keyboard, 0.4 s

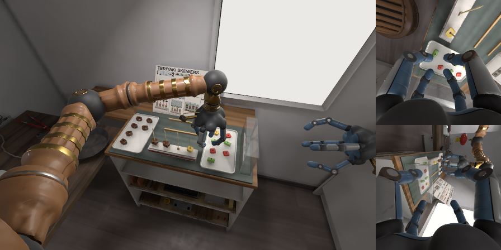R 450 498 392, -92 33 23, -5 -67 74, 112, tips 0 -66 179, 66 0 179, 0 66 178, -66 0 178. L 86 581 497, -1 100 0, -84 0 55, 44, tips 0 32 179, 32 0 179, 0 -32 179, -32 0 179. Base. Head 7 45. Camera 758, 0 71 71, 100 0 0

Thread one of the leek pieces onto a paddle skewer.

L> d25 f53 s8 q2
